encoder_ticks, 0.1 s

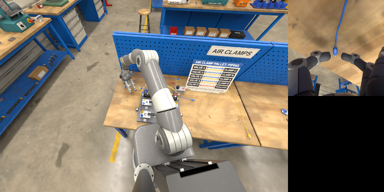R joints -5 68 16 65 -23 64 149, 690 207 34, -15 15 -98, -87 -49 6, 27, tips 0 -26 158, 30 125 157, 0 24 160, -30 125 156. Torso joints 876. Base. Camera 7 144 890, 51 -10 -85, -19 -98 0
1989,2821,2231,2788,1785,2775,3746,27,0,-26,158,30,125,157,0,24,160,-30,125,156,876,0,0,2048

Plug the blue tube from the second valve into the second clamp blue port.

1992,2849,2228,2762,1780,2777,3720,27,0,-26,158,30,125,157,0,23,160,-30,125,156,876,0,0,2048
